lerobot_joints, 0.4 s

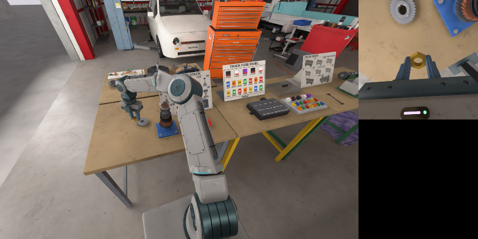R joints 10 53 51 74 -40 72 -104, 650 178 162, 0 0 -100, -58 -82 0, 31. Torso joints 548. Camera 1 124 723, 68 -24 -69, -33 -95 0
{"j1.pos": 10.5, "j2.pos": 52.8, "j3.pos": 50.8, "j4.pos": 73.9, "j5.pos": -40.3, "j6.pos": 71.6, "j7.pos": -103.6, "grip.pos": 28, "t1.pos": 548.0}

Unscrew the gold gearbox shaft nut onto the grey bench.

{"j1.pos": 0.3, "j2.pos": 60.6, "j3.pos": 49.7, "j4.pos": 67.4, "j5.pos": -44.7, "j6.pos": 70.4, "j7.pos": -102.9, "grip.pos": 19, "t1.pos": 547.0}
